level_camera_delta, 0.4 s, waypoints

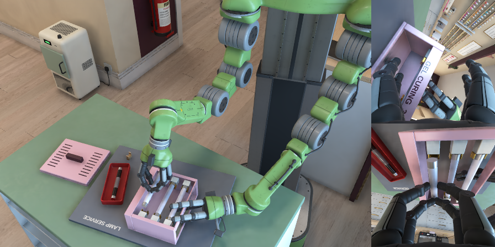R -148 944 718, -20 93 -29, 92 8 -37, 10, tips 18 -11 146, 18 15 146, -18 8 145, -18 -2 144. L -76 977 631, -99 1 -16, 7 -87 -48, 126, tips 18 74 147, 18 -74 146, -18 -74 147, -18 74 147. Base. Camera 1077, -3 69 73, 100 4 0

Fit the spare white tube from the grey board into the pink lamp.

R501509499500498500490t500515492i500478490m500480489r500515491 L500502500500500500500i500494498 B500500500
